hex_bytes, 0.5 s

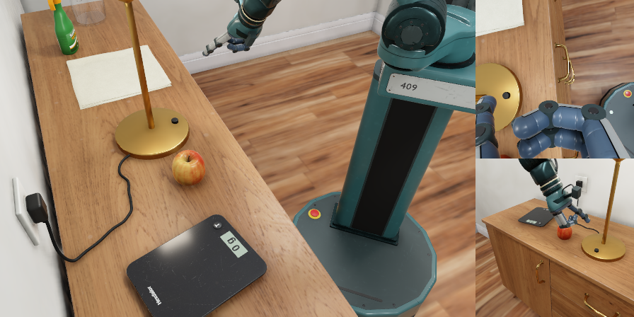R -14 500 884, -33 86 40, 91 18 37, 31, tips 0 -64 122, 10 -18 82, -10 -18 82. Camera 1492, 0 70 72, 100 0 0

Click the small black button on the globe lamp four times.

7F1660A129B179B216B53800800800800800800800800800
